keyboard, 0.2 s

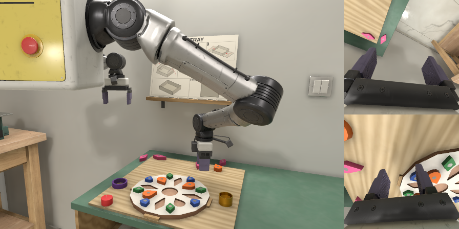R 128 359 868, 0 100 0, 2 0 -100, 54. L -243 124 1010, 0 100 0, -100 0 6, 94. Base. Camera 1290, 0 18 98, 100 -1 0

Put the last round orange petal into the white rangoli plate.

R> d26 f1 w36 q4 z12
